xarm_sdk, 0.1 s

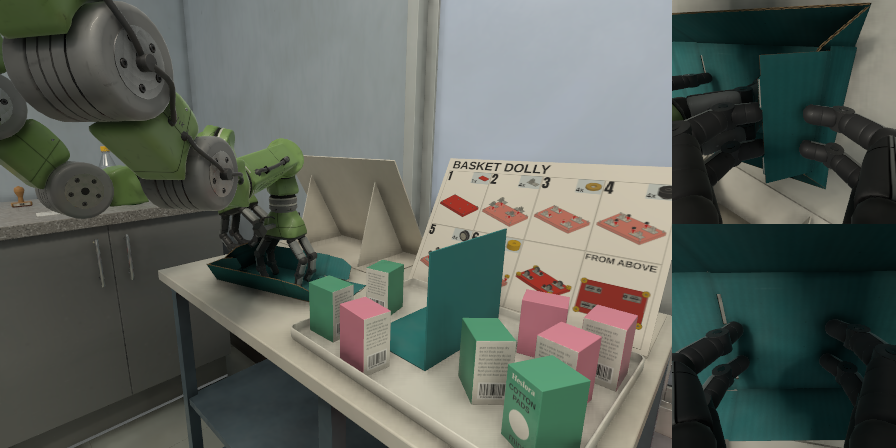R 517 83 16, 1 1 -100, -31 95 0, 74, tips 18 -44 146, 18 45 146, -18 44 146, -18 -44 146. L 488 178 65, 10 -32 -94, -28 90 -34, 30, tips 18 22 130, 18 -24 131, -18 -24 131, -18 22 130. Base. Camera 51 -587 320, 66 72 -23, 73 -68 -1
right.set_servo_cartesian([516.8, 82.7, 16.3, 179.8, 0.6, -161.9])
right.set_gripper_position(496)
right.move_thumb(18.5, -44.2, 146.1)
right.move_index(18.4, 45.4, 146.2)
right.move_middle(-18.4, 43.5, 146.3)
right.move_ring(-18.4, -43.7, 146.3)
left.set_servo_cartesian([488.3, 177.7, 65.2, -160.2, -0.2, -162.7])
left.set_gripper_position(204)
left.move_thumb(17.8, 22.4, 130.4)
left.move_index(18.4, -23.8, 130.6)
left.move_middle(-18.4, -23.8, 130.7)
left.move_ring(-18.4, 22.3, 130.2)
base.move(0.0, 0.0, 0.0)

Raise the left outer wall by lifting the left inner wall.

right.set_servo_cartesian([514.5, 81.2, 9.6, 180.0, 0.2, -161.6])
right.set_gripper_position(507)
right.move_thumb(18.4, -44.3, 146.1)
right.move_index(18.4, 46.4, 147.2)
right.move_middle(-18.4, 43.8, 146.8)
right.move_ring(-18.4, -46.3, 147.5)
left.set_servo_cartesian([486.9, 183.5, 74.5, -159.1, -0.2, -162.7])
left.set_gripper_position(336)
left.move_thumb(17.8, 35.4, 133.4)
left.move_index(18.4, -34.8, 132.6)
left.move_middle(-18.4, -34.8, 132.7)
left.move_ring(-18.4, 36.3, 133.2)
base.move(0.1, -0.1, 0.0)
